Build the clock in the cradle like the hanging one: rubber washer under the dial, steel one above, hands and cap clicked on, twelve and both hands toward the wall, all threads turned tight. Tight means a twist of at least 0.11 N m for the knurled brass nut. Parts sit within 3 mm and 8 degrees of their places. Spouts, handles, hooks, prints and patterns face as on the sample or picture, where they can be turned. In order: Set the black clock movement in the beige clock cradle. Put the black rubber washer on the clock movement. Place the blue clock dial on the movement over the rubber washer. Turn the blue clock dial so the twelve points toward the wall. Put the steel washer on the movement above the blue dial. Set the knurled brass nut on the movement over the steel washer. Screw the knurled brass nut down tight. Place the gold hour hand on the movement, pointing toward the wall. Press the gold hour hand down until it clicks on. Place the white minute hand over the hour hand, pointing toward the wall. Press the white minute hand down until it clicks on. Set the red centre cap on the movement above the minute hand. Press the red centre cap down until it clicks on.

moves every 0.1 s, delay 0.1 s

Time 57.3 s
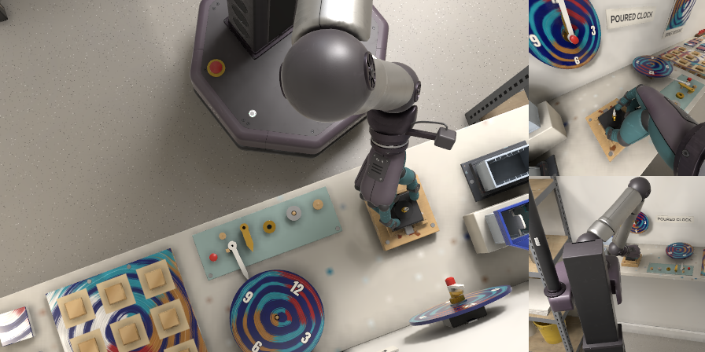C583 R564816277547582467442500418027t516518624i515577625m506544568r490540561l478540555e521696303

R497492503t499499500m500500505r500500505l501499504
R494483505t500506500i500495500m500500502r500500503
R490472507t501512499i501491499m500500498r500501499l500501499
R489469508t500500501i500499500m500500501r500500501l500500501
R491474507t500497500l500500501
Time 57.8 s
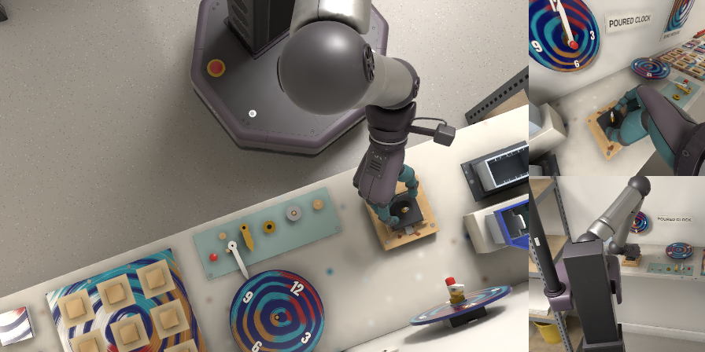C583 R562811278547582467442500418019t516524624i516571625m506544572r490541564l479539558e520689306

R494483505
R497490503
R498494502
hold
R498498501
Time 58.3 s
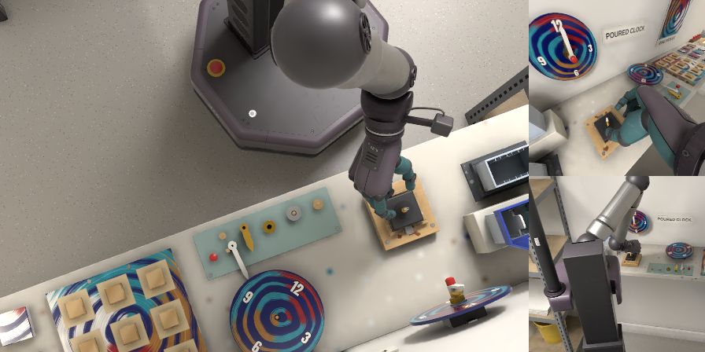C583 R560805279547582467442500418026t515519624i515575625m506544574r490540566l479539560e519684309

R499498501
hold
hold
hold
hold
Rt500499501i500502501
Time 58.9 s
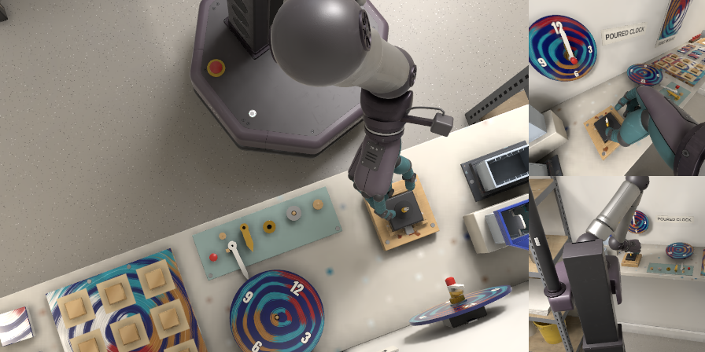C583 R560804279547582467442500418026t515519624i515576626m506544574r490540566l479539560e518683309

Rt500493501i501508501m499498509
Rt500485501i503516501m498511532
Rt500476500i507525499m499542547
Ri506521498m501555538
Rt500488499i505512498m502543516
Rt500492498m501520501
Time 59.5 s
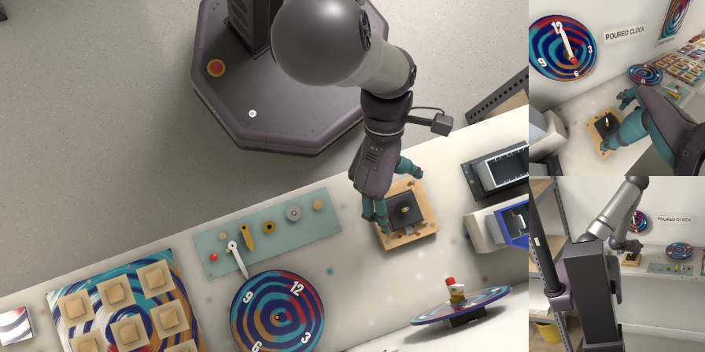C583 R560804279547582467442500418087t515494625i522603625m506589626r490540566l479539560e518683309

Rm500512499
Ri501502499
R497499501500502498500t500510501i500491501m500489500
R493499499501507495500t500511501i500489500m500489499
R487498496502513492500t500514500m500489499
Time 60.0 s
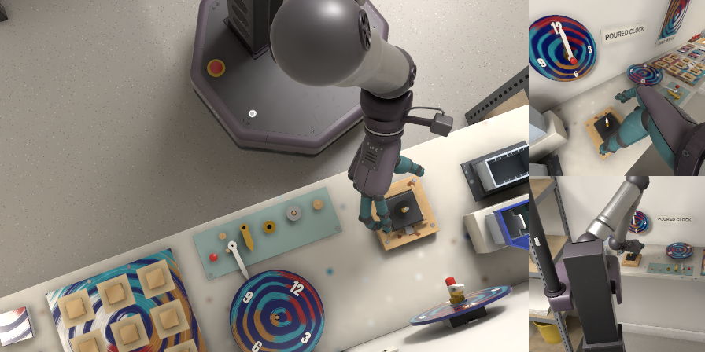C583 R560804279548581466441501420083t515497624i523595627m506594625r490540566l479539560e518684309

R481497493504519488500t500512500i501497498m500488500
R476496490505523484500t500513500i501492499m500488500
R474497489505526482500t500514500i500488500m500488500e468500508
R472498489505527482500t500512500i500488500m500488500e467501509
R473500490505528482500t500510500i500488500m500488500
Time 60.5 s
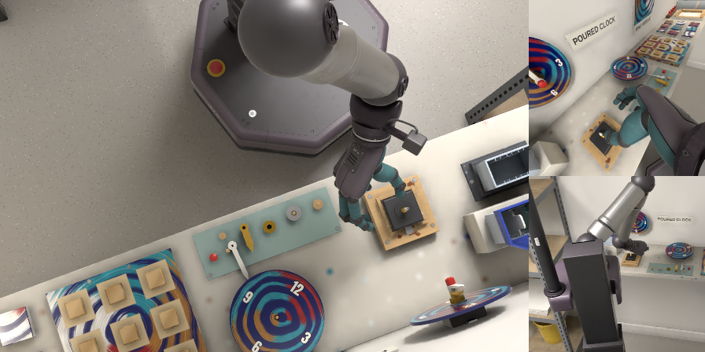C583 R551803275551573455421519442047t515517624i524581625m506577625r490540566l479539560e508683312

R473501490506528482500t500509500i500488500m500488500
R474502490506528482500t500509500i500488500m500490500
R474503489506527482500t500509500i500490500m500495500
R474505490505527482500t500503500i500494500m500497500
R474506489505528482500t500504500i500497500
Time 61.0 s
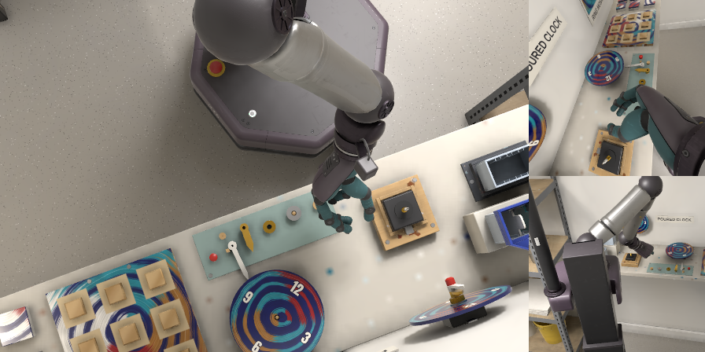C583 R540804270549564441413544477020t515529624i524564626m506564625r490540566l479539560e497684316

R475506490505528482500t500503499i499498499m500498499
R475506489505528482500t500502500i500499500m500499500
R475507490506527482500t500502500i500498500m500499500e476507511
R475507489506527481500t501506498i500496499m500497499r500500498l500501498
R475507489506527481500t500499500i500501500m500501500r499500500l501500500
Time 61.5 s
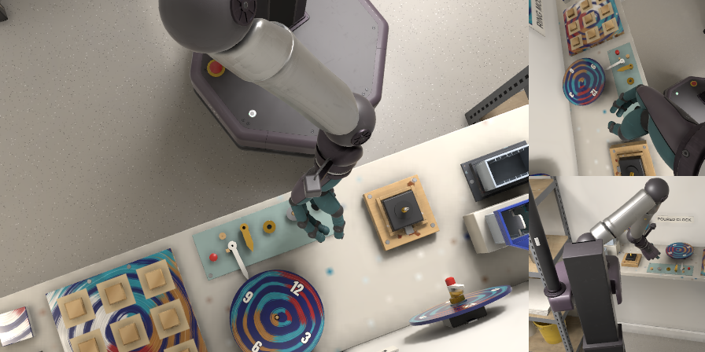C583 R529807265538558428425565513012t515533624i524560625m506561625r490540566l478539559e488687320

R476506489505528482500t500498501m500501501r500500501l500500501
R476506489505528482500i500502501r500500501l500500501
R476506489505528482500
R476506489505527482500
R476506488506527482500
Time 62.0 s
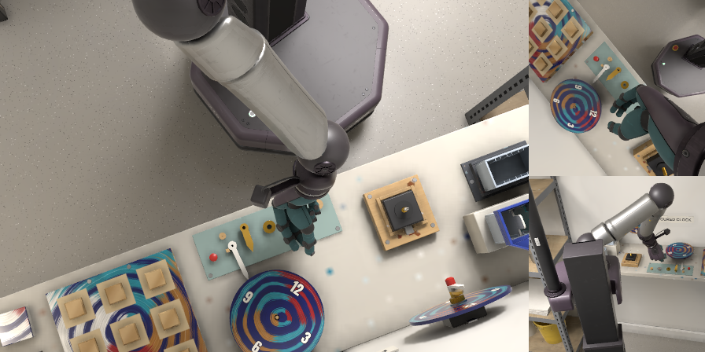C583 R519809260523555420455579541016t515531625i524562626m506562626r490540566l478539560e481689324

R476506488506527482500e485508508
R477505489505525483500
R482504492504520486500
R487502495502514490500
R493501497502509494500
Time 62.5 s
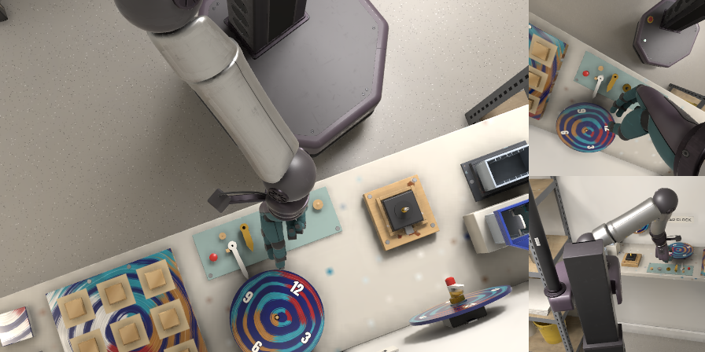C583 R510812256509557418489582556016t515531625i524562626m506562626r490540566l478539560e476692327

R496501498501506497500
R498500499
R499500500500502499500
R499499501500501499500
hold
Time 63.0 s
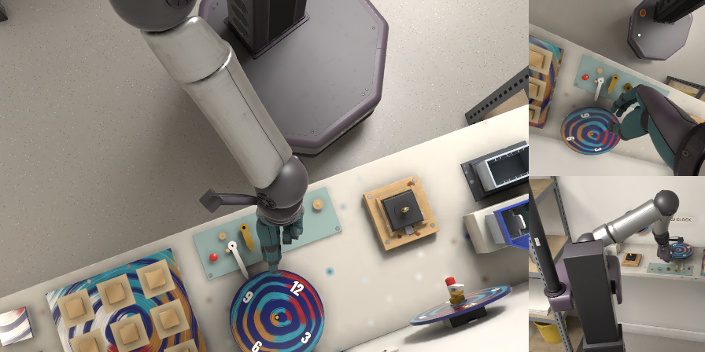C583 R509812255506557418495582557016t515531625i524562626m506562626r490540566l478539560e475693327

hold
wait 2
R500505500
R500511499
R500519497
R501523495
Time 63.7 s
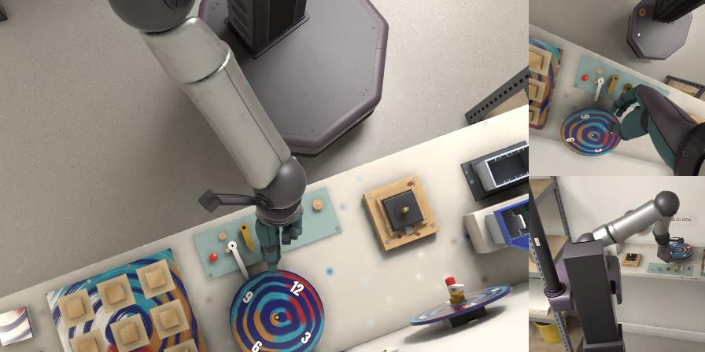C583 R508814255506557418495582557016t515531625i524562626m506562626r490540566l478539560e475696326

R502520492
R502514489
R502506488
R501502489
R501500493
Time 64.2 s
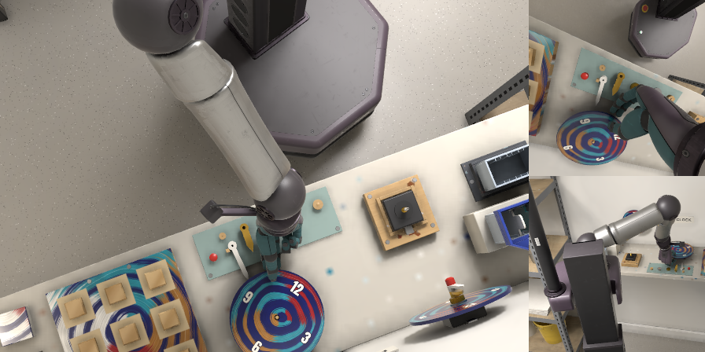C583 R509821251506557418495582557016t515531625i524562626m506562626r490540566l478539560e476701322

hold
hold
hold
Rt500507500i500494500m500494500
hold
Rt500507500i500493500m500494500
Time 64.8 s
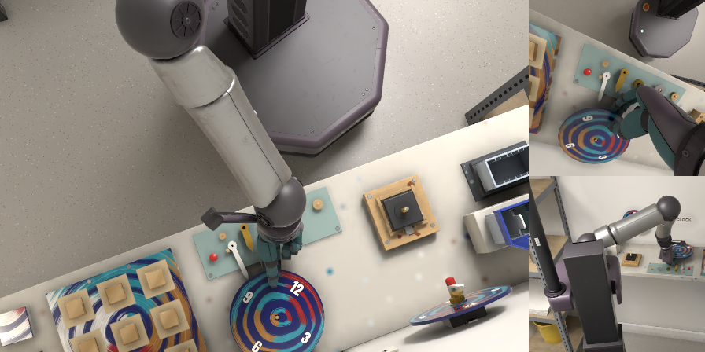C583 R509821249506557418495582557009t515535625i524559626m506559626r490540566l478539560e476702322

Rt500501499i500493499m500494499
Rt501513495i499493497m500494496
Rt505537481i496483491m499485490r500500497l501500498
Rt509553463i494476486m498477484
Rt510554457i493473484m498473481r500500497l501500497
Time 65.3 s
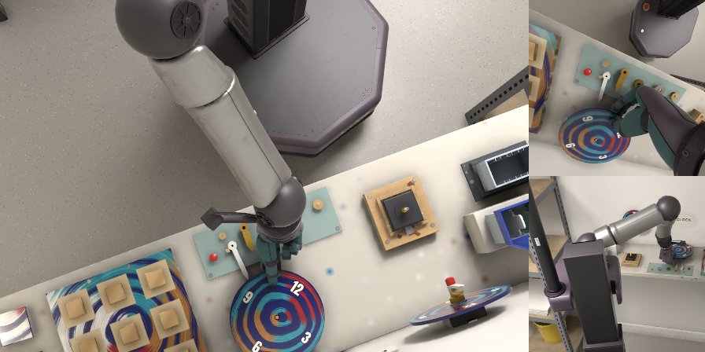C583 R509820249506557418495582557001t515539624i524554625m506555625r490540565l479539558e476702322

Rt510552458i493472483r500500497
R500499502498500500500t510550460r500500497l501500498
R500499502495500499500i493470482m498472480r500500497l500500498
R500498503491500499500t510549461r500500497l500500498
R500498503489500499500
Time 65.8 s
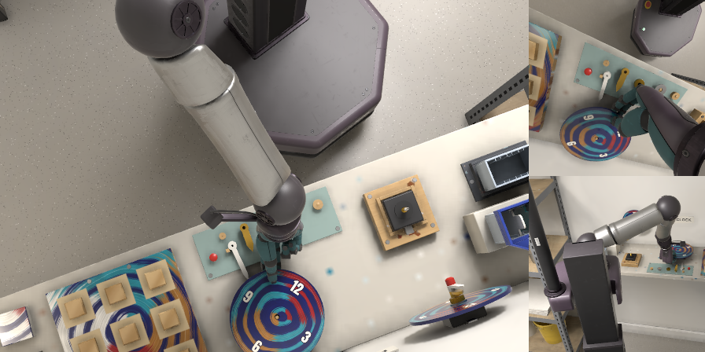C583 R509820249507554416496584554000t515542622i524555625m506556625r490540560l479539555e476701323

R500497504487500499500r500501497l500501498
R501496503486500498500
R501495503484500498500
R501493502484500498500r499501499l500501499
R501492502484500498500
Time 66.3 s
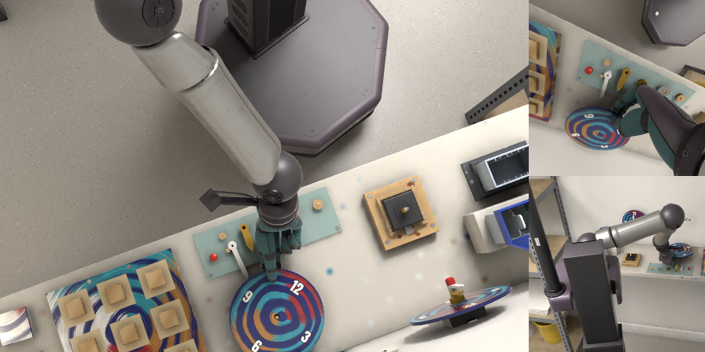C583 R509819249507538408497593537000t515542623i524554625m506555625r490541557l479540552e464712331

R501490502484500498500
R500488502484500499500m498473481r500502499l500501499
R500485501485500499500
R500481501488500499500
R500479501492500499500
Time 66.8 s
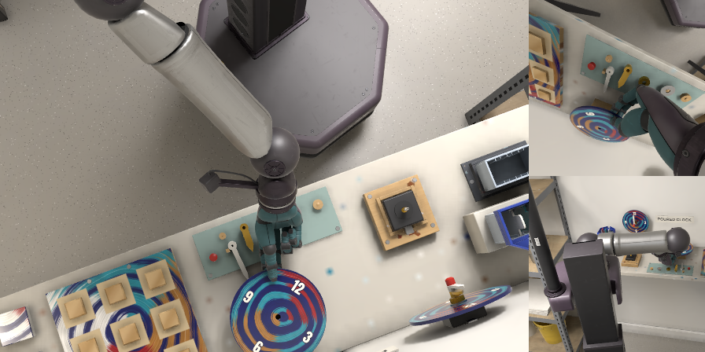C583 R509814249508517402499598517000t515541623i524554625m506554624r490543556l478542551e455726344

R501480501495500500500
R501484501497500500500
R501489500
R500492500
R500495501499500500500
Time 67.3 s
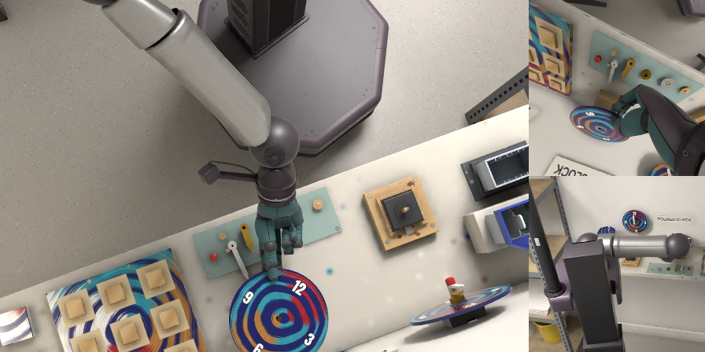C583 R509807249508512401499599512000t515541623i524554625m506554624r490543556l478542551e454725346

hold
hold
R501499501
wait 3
R505499504
R510498509500499500500i493471482m498474482
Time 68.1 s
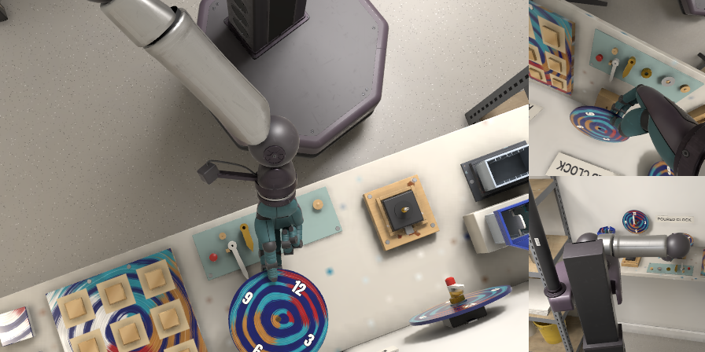C583 R509806249508511401499599511000t515541623i524554625m506554624r490543556l478542551e454725347

R520497518
R529497527501498500500
R540496536501498500500
R547496542501497501500
R552495546502497501500
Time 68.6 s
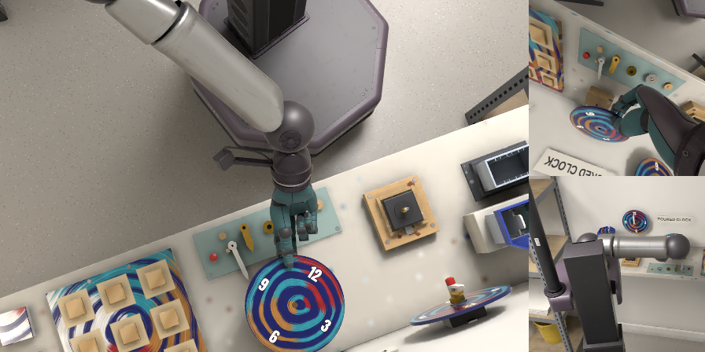C583 R519806258510512401499599512000t515541623i523554625m506554624r490543556l478542551e454728346

R554495548502497501500
R555495549502497500500
R555496549502497500500
R555497549501497500500
R554498548502497500500
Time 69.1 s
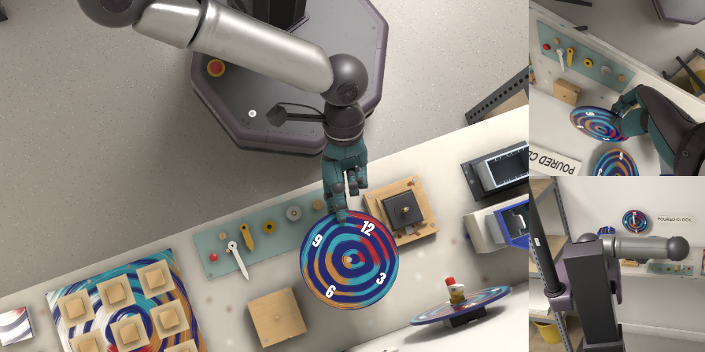C583 R541804277514515402498599515000t515541623i523554625m506554624r490543556l478542551e459736338

R551500545501497500500
R545502541502497500500
R533509531e528534481
R521514520e520527489
R510516510e511519496
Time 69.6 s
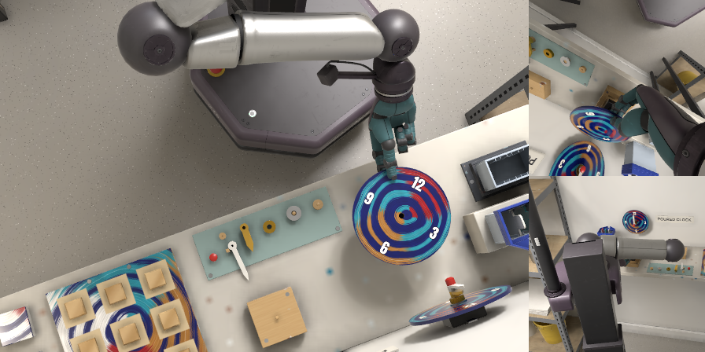C583 R559805292518518403497598518000t515541623i523554625m506554624r490543556l478542551e471750327

R504513504e505511499
R501509501e502506501
R500506500
hold
hold
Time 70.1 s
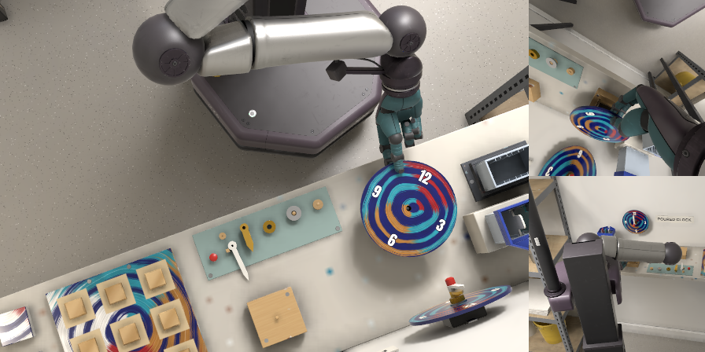C583 R561810294518518403497598518000t515541623i523554625m506554624r490543556l478542551e472753327

R500500501
R500500501
hold
hold
Rt510549462i493470481m498474483
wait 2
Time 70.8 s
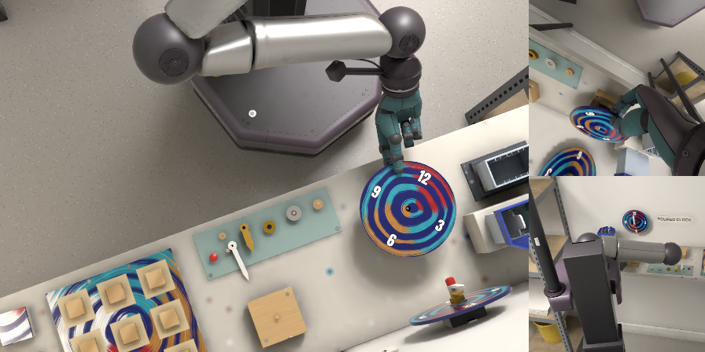C583 R561811294518518403497598518000t515541623i523554625m506554624r490543556l478542551e472753327

R499500501
R499501501499499500500
R499504501
R499507501
R499509500
R500510501
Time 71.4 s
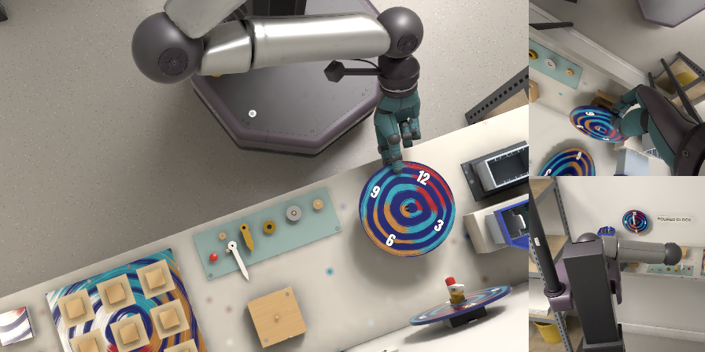C583 R561812294519517403497598517000t515541623i523554625m506554624r490543556l478542551e472753328

R500510500
R500510501
R500509501
R500508501
R500506501
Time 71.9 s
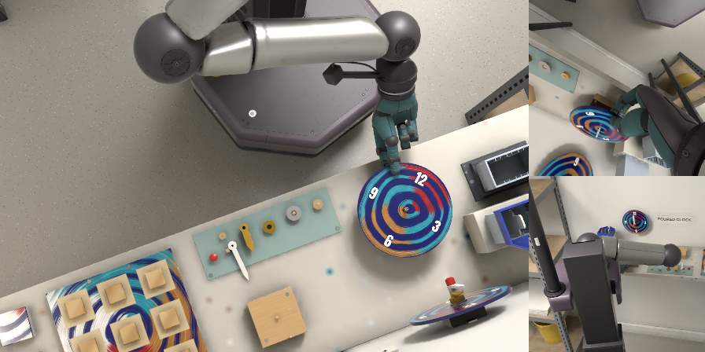C583 R560816294519517403497598517000t515541623i523554625m506554624r490543556l478542551e472755328

hold
hold
hold
hold
Rt504529485i496484492m499486492
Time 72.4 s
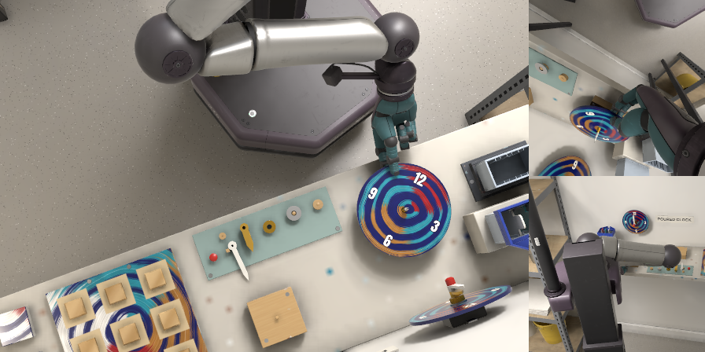C583 R560817294519517403497598517000t515541623i523554625m506554624r490543556l478542551e472756328

Rt501500500i500499500m500499500
Rt500498500i502502500m500502500
Rt500497500i503503500m500505500
Rt499493500i502508500m500508500r500499502l500499501
Rt499492500i501508500m500508500r500497503l501498505
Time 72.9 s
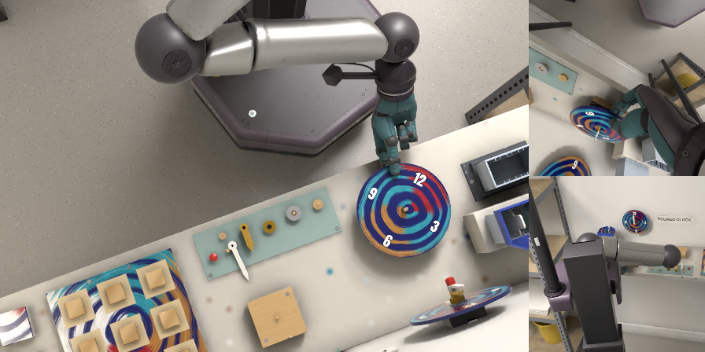C583 R560817294519517403497599517008t515536623i523559625m506559624r490543556l478542551e472756328

Rt500494501i501505501m500504501r500499505l500499503
Rt500498501r500499503l501499505
Rr500500502l501499504e503494494
Rr500500502e510483483
Rr500500502l500499502e517471472
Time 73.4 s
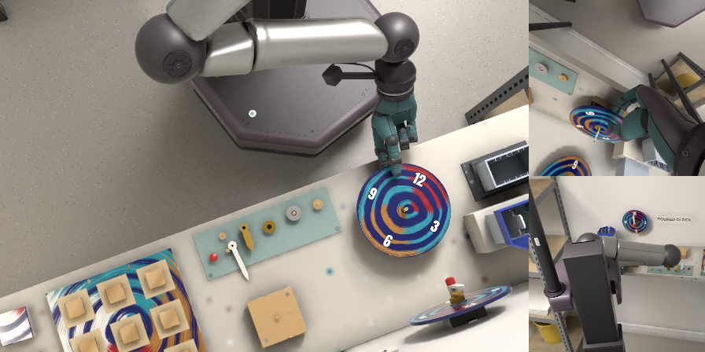C583 R560817294519517403497599517018t515530625i524564626m506563625r490541562l479539558e473754326

Rr500500502e522464467
Rr500500502e524463468
R499499505r500500502l501500501e520473477
R498499510r500500502e512487488
R496498519
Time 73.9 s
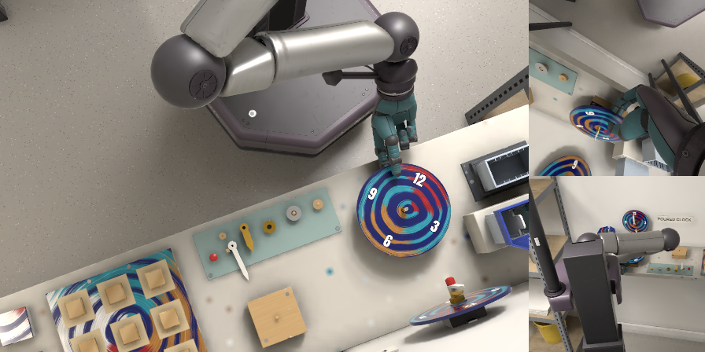C583 R560817295519517403497599517018t515530625i524564626m506563625r490541565l479539560e481742316

R495495523502500501500
R495485522508500502500e499482497
R496474516515500504500e500461495
R497465510520500505500e496443496
R499462506522500505500
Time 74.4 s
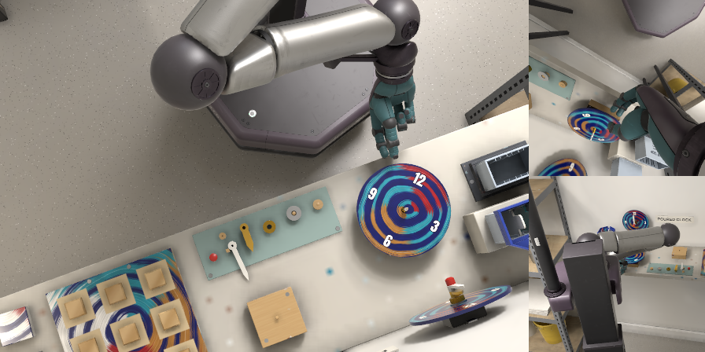C583 R559812302518530406494595529018t515530625i524564626m506563625r490541565l479539560e480733314

R500467504519500504500
R501475503514500502500
R501485503509500501500
R500491502
R500495501503500500500
